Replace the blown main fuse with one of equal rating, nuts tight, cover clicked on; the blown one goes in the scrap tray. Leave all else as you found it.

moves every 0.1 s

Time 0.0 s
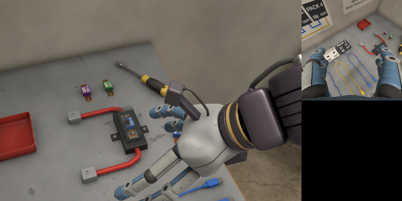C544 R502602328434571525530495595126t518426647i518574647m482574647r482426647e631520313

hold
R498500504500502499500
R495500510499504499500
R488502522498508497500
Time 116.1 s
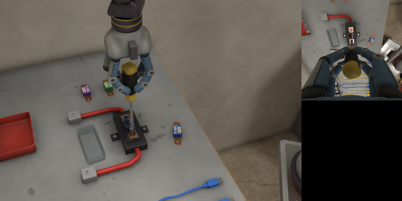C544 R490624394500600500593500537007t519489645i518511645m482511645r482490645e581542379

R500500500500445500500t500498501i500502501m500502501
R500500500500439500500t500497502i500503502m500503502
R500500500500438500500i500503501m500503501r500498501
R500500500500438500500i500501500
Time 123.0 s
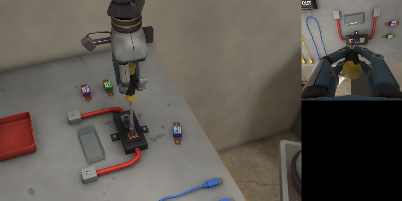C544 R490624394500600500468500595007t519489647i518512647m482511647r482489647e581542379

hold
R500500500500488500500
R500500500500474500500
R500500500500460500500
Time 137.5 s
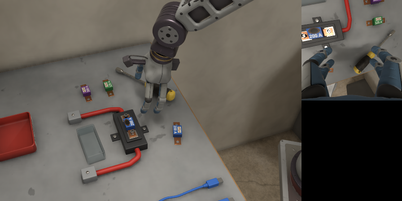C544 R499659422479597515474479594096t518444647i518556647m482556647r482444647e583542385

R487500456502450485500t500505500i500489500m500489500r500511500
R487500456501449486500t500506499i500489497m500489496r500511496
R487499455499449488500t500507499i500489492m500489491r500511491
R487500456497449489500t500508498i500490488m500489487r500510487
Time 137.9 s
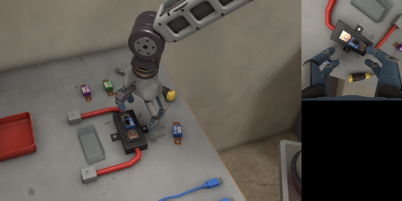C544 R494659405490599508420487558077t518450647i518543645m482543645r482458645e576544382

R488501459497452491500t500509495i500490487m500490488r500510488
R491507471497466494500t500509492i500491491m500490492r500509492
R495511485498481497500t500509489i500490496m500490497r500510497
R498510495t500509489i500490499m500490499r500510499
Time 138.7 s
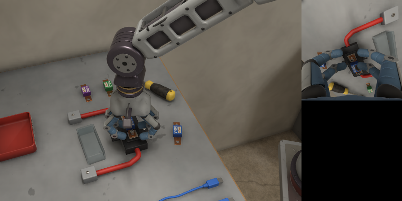C544 R490663390500600500400500501030t518474631i518520631m482520631r482480631e568547379

Rt500506500
Rt500505500m500499500
Rt500502500
Rt500503498i500494497m500493497r500506497
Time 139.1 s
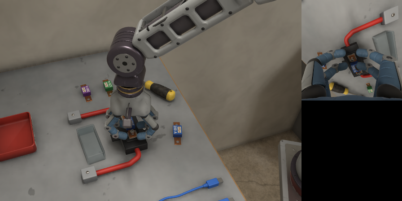C544 R490663390500600500400500501022t518480631i518518631m482519631r482482631e568547379

Rt500501500i500500499m500499500r500500499
R500502500t500502500i500501500m500501500r500499500
R499508500m500503501
R499514501
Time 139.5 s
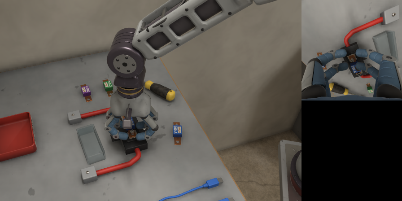C544 R490664390500600500400500501019t518482630i518517630m482517630r482483630e567547380

R499515501
R500511500
R500506500
hold
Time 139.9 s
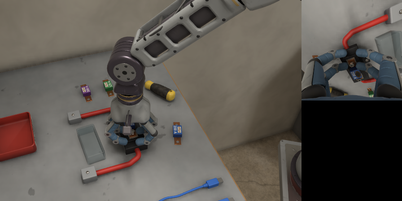C544 R490669390500600500400500501019t518482630i518517630m482518630r482483630e565549380

hold
hold
Rt500504500i500497500m500497500r500503500
Rt500506500i500495500m500495500r500504500
Rr500505500
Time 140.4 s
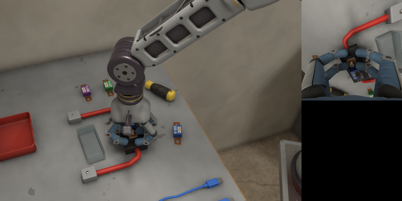C544 R490669390500600500400500501014t518486630i518515630m482516630r482485630e565549380

Rt500504500i500495500m500495500r500505500
Rt500503500i500495500m500495500r500505500
Rt500503500i500495500m500495500r500500501
Rt500503500i500495500m500501500r500499500
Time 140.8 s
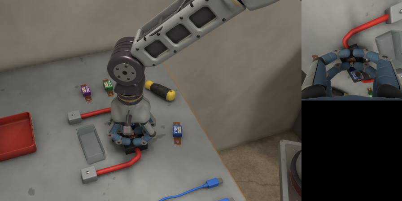C544 R490669390500600500400500501003t518490631i518509630m482512631r482488631e565549380

Rt500504500i500495500
Rt500504500
Rt500502500i500499500m500499500r500501500
Rt500500498i500497498m500496498r500504498
Rt500500498
Rt500501498i500496497m500495498r500504498
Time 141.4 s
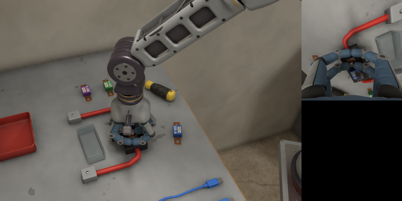C544 R490669390500600500400500501000t518493630i518506631m482512630r482488630e565549380

Ri500497499
Ri500497499
R501500500500496500500
R502500500500488500500
R503500500500482500500
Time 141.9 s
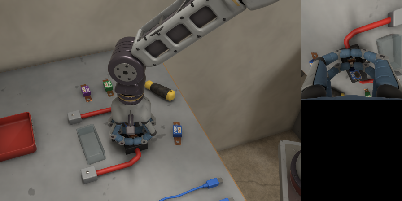C544 R490669390500600500401500490000t518492630i518505630m482511630r482488630e565549380

R503500500500480500500
R503500500501480500500
R503500501501480500500
R503500501500480500500
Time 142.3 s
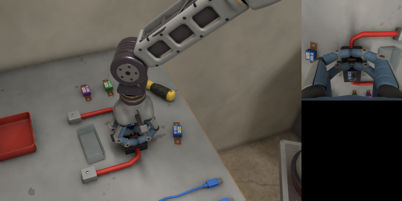C544 R491669390500600500406500465000t518492630i518505630m482511630r482488630e566548380

R503500501500480500500
R503500501500480500500
R503500502500480500500
R502500502500484500500
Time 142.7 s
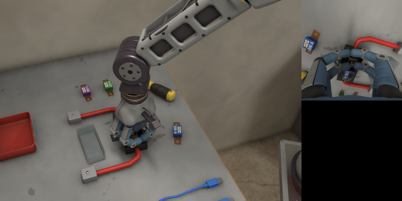C544 R493669391500600500421500439000t518492630i518505630m482511630r482488630e567548380

Ri500498499
hold
hold
R501497500
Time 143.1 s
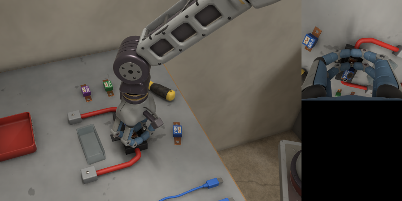C544 R493669391500600500425500434000t518492630i518505630m482511630r482489630e567548380

R501493500
R500491500
R500492500
R500491500
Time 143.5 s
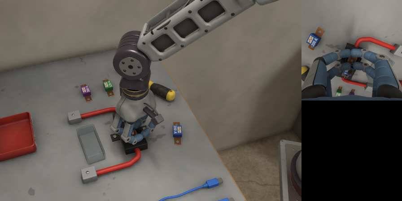C544 R493665391500600500425500434000t518492630i518505630m482510630r482489630e569547380

R500490500
R500493500
R500497500
hold
hold
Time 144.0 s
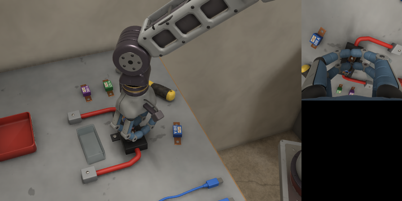C544 R493663391500600500425500434000t518492630i518505630m482510630r482489630e570546380

Rt500501499
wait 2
R503500488500502500500
R506500474500505500500
R510500459500509500500
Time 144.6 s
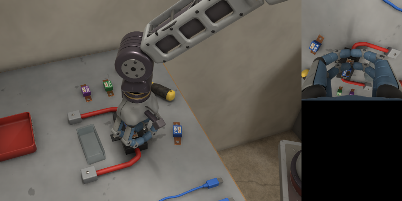C544 R494663386500600500423500436000t518492630i518505630m482510630r482489630e571545378

R512503451500511499500
R511513453500510500500
R508526464499508500500
R505531481499505500500
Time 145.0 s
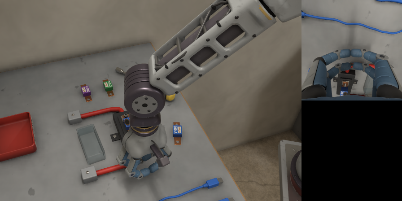C544 R499670367500600500414500449000t518492630i518505630m482510630r482489630e572545371

R502529493
R500521499
R500513501
R500505501
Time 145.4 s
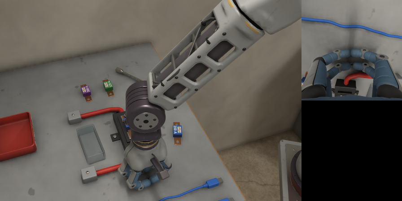C544 R499677366500600500414500449000t518492630i518505630m482510630r482489630e566548370

hold
R500501500r500503499
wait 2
Rt500501500i500500499m500498499r500502499
Rt500496500i500505500m500502500r500498500
Rt500491501i500511501m500506501r500494501
Rt500490501i500512501m500508501r500493501
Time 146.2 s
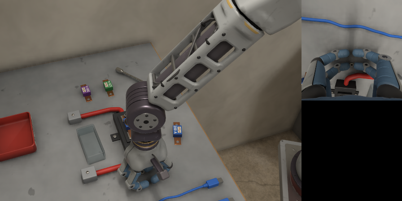C544 R499678366500600500414500449010t518486631i518512631m482513630r482486630e566548370

Rt500494501
Ri500504500
Rt500499500
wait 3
R500496500
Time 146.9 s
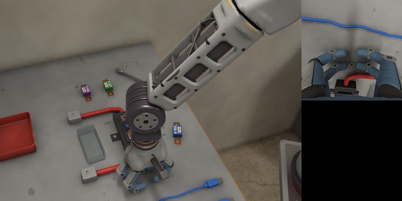C544 R499678366500600500414500449020t518482631i518518631m482518631r482482631e566548370

R500491500
R500488500
R500487500
R500479500
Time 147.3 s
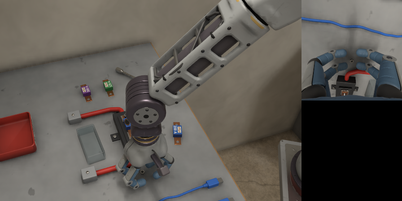C544 R499673366500600500414500449020t518482631i518518631m482518631r482482631e569547370

R500470501500502500500
R498467506500515500500
R496471513500530499500
R494482519500541499500
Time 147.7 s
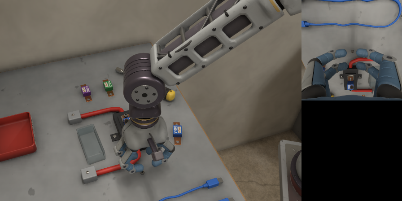C544 R498661369500600500405500469020t518482631i518518631m482518631r482482631e575544372

R494493521500548500500
R493500522500550500500
R493500522500551500500
R493500522500551500500
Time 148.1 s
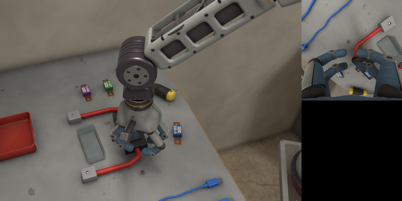C544 R495659378501600500408501538020t518482631i518518631m482518631r482482631e574544375

R494500522500551500500
R494501523500551500500
R493500523500550500500
R493500522501550500500
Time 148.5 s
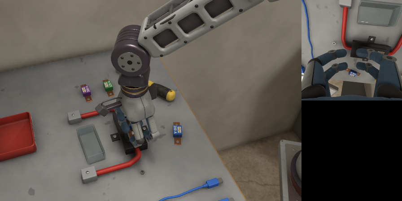C544 R493659387500600499457501590020t518482631i518518631m482518631r482482631e572545378

R493500522501551500500
R494500522500551500500
R494500522500551500500
R494500522500551500500
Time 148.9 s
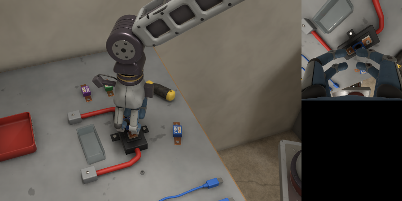C544 R490659397501600500530500596020t518482631i518518631m482518631r482482631e569547382

R493500522500551500500
R493500522500550500500
R493500522501550500500
R494500522501551500500
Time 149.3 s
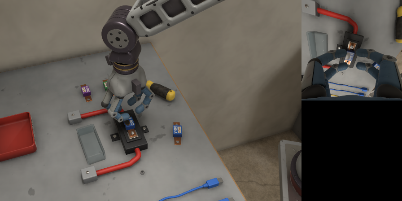C544 R487659406500600500586500551020t518482631i518518631m482518631r482482631e566549386

R494501521500548500500
R495507515500535500500
R497512509500520500500
R499510503500509500500
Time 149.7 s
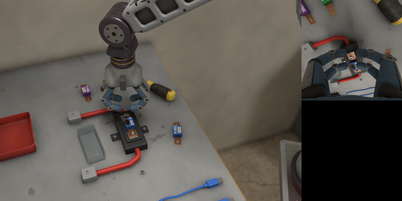C544 R485661412500600500600500504020t518482631i518518631m482518631r482482631e563551389

hold
hold
hold
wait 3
R500507500500502500500
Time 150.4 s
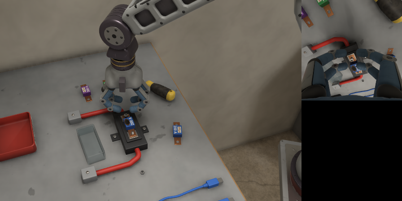C544 R485663413500600500600500499020t518482631i518518631m482518631r482482631e562551389

R501514500500503500500
R501516500
R501512500500501500500
R500507500
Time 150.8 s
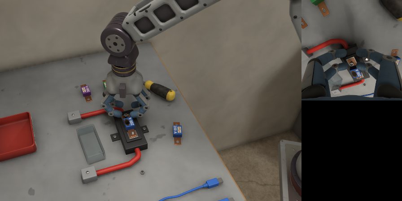C544 R485667413500600500600500496020t518482631i518518631m482518631r482482631e560552390

hold
hold
Rt500502500i500498500m500498500r500502500
Rt500506500i500495500m500495500r500505500
Ri500495500m500495500
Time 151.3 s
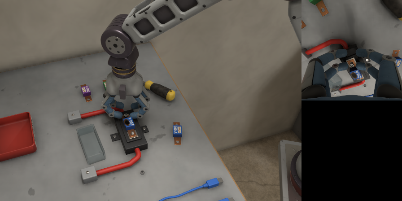C544 R485669413500600500600500496016t518484631i518516631m482516631r482484631e560553390

Rt500504500i500495500m500495500r500505500
Rt500503500i500495500m500495500r500505500
Rt500503500i500495500m500495500r500502500
Rt500503500i500495500m500499500r500500499
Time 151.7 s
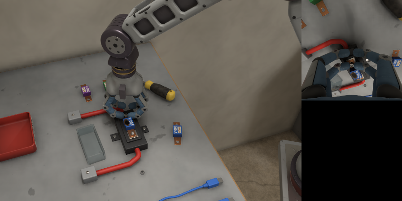C544 R485669413500600500600500496005t518489631i518510631m482512631r482488631e560553390

Rt500504500i500495500
Rt500504500i500495500m500500499
Rt500504500
Rt500500499i500498498m500497498r500502499
Rt500500498i500497497m500495498r500504499
Rt500501498i500496497m500494498r500505499
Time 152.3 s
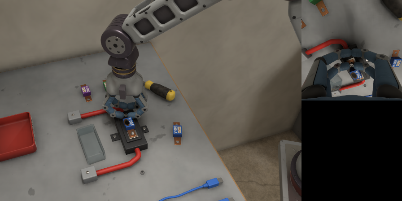C544 R485669413500600500600500496000t518492631i518506631m482511631r482487630e560553390

hold
Rt500502499
Rm500496498r500504498
R499500500500496500500
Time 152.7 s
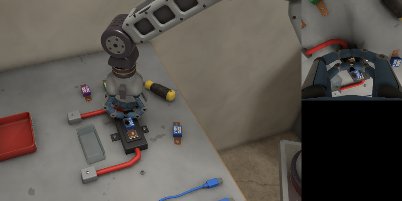C544 R485669413500600500600500496000t518492630i518505630m482511631r482488631e560553390

R498500500500489500500
R497500500500484500500
R497500500500482500500
R497500500500482500500
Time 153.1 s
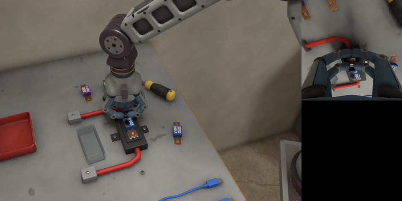C544 R484668413500600500599500516000t518492630i518505630m482511631r482488631e559553390

R498500499500483500500
R498500499500483500500
R497500499500483500500
R497501499500482500500
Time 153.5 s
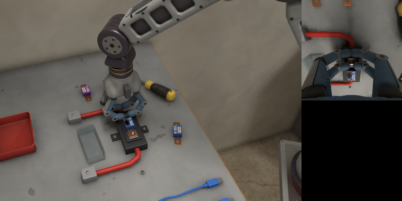C544 R483668412501600500592500540000t518492630i518505630m482511631r482488631e559553390

R497501499500482500500
R498500498500483500500
R498500498500483500500
R498500499500487501500
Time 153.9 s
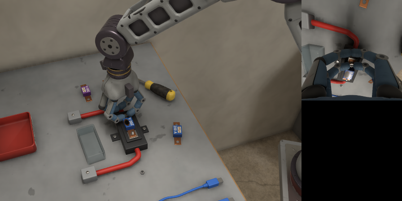C544 R482668412501600500578500562000t518492630i518505630m482511631r482488631e558554390

hold
R500500500500499500500t500501499
hold
hold
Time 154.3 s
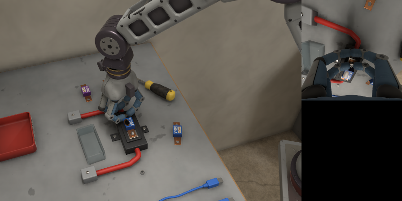C544 R482669412500600500575500566000t518492630i518505630m482511631r482488630e558554390

R500497500
R500493500
R500491500
R500491500
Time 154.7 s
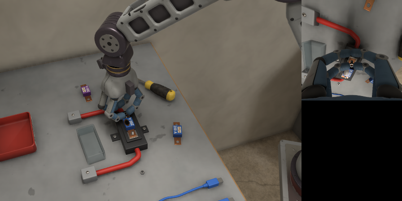C544 R482666412500600500575500566000t518492630i518505630m482511631r482488630e559553389

R500490500
R500490500
R500493500
hold
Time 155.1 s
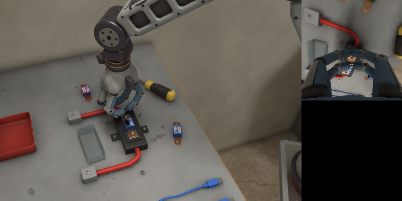C544 R482663412500600500575500566000t518492630i518505630m482511631r482488630e560552389

Ri500498498
hold
hold
Ri500498499
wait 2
R507500491500501500500
R516500482500503500500
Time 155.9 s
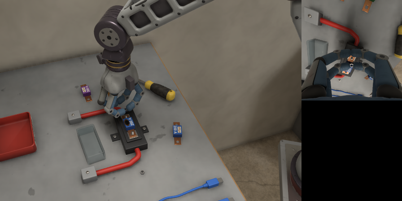C544 R483663410500600500575500566000t518492630i518505630m482511631r482488630e561552388

R525499471500505500500
R531500464500506500500
R535500459500506500500
R537500458500507500500
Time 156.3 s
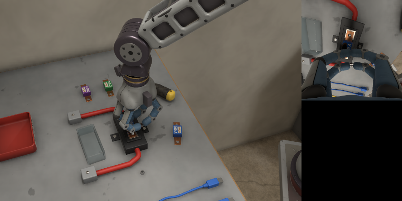C544 R493663398500600500580500561000t518492630i518505630m482511631r482488630e572546381

R537500457500507500500
R536503458500507500500
R527518468499505499500
R517531480499503499500
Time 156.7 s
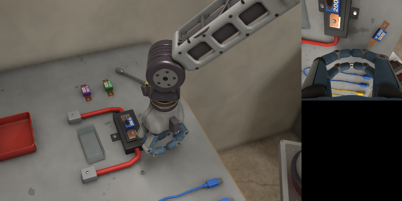C544 R510665380500600501585500552000t518492630i518505630m482511631r482488630e582541375

R508534491
R503526497
R500518500
R500511501
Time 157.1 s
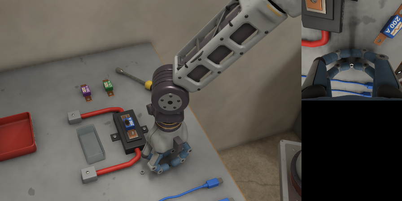C544 R512677378501600500586499551000t518492630i518505630m482511631r482488630e575544375

hold
hold
R500501500
Rr500503499
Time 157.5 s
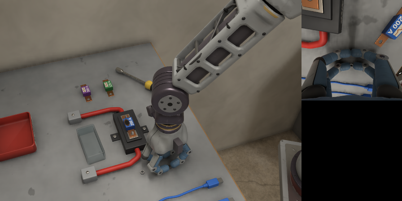C544 R512678378500600500586500551000t518492630i518505630m482510630r482489630e574544375

hold
Ri500497499
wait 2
Rt500501500i500499499m500497499r500502499
Rt500496500i500505500m500502500r500499500
Rt500491501i500511500m500506500r500495500
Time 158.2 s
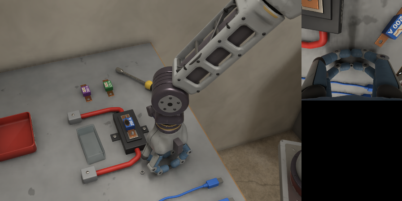C544 R512678378500600500586500551001t518490630i518507630m482511630r482488630e574544375

Rt500490501i500513500m500508500r500494500
Ri500509501m500508501r500494501
Rt500495501m500506501r500497501
hold
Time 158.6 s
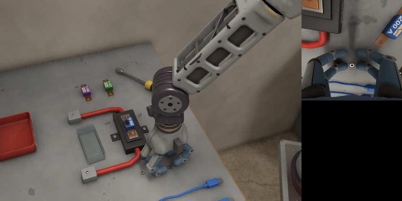C544 R512678378500600500586500551019t518482630i518517630m482518630r482483630e574544375

Rt500497501
Ri500502501
hold
Rt500499501
Rm500501501r500499501
Rt500500501i500502501
R500499500
R500495500m500500501
R500492500m500499500
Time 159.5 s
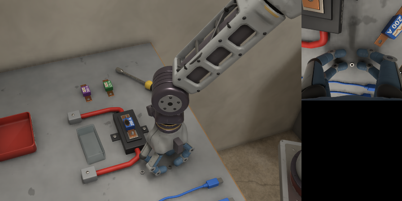C544 R512677378500600500586500551022t518481631i518519631m482520631r482482631e575544375

R500490500t500501500i500499500
R499486500t500501499r500500499
R499479500
R499469501
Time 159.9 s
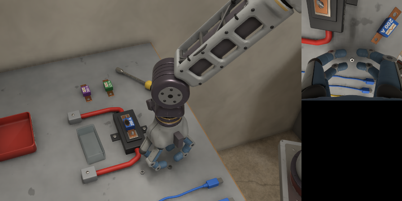C544 R511671378500600500586500551021t518482631i518518631m482519631r482482631e579542375

R497459503501501500500
R489462512503503501500
R477475525507505503500
R468490535509506504500
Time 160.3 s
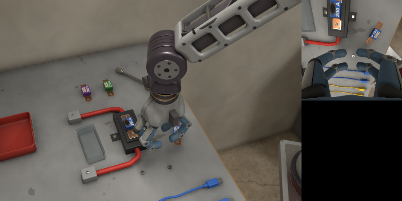C544 R508657381499600503587499549021t518482630i518518631m482519631r482482630e586540375

R464497538510507504500
R465500537510507504500
R467500534509506505500
R473500528508505505500
